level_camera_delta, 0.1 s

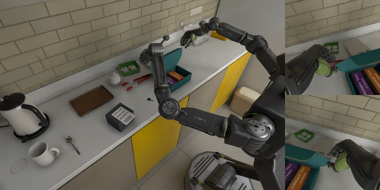R 285 531 1054, -42 89 -19, -57 -9 82, 24, tips 15 27 124, 21 67 125, 4 66 125, -12 67 122, -28 69 109. L 41 531 851, 27 89 37, 70 9 -71, 24, tips 15 -27 125, 21 -66 125, 4 -67 125, -13 -67 122, -28 -69 109. Base. Camera 747, -2 69 72, 100 3 0

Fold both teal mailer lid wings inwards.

R489522498499502499499t500500500i500500500m500500500r500500500l500500500 L505521511499498499501t500501500i500500500m500500500l500500500 B500500500
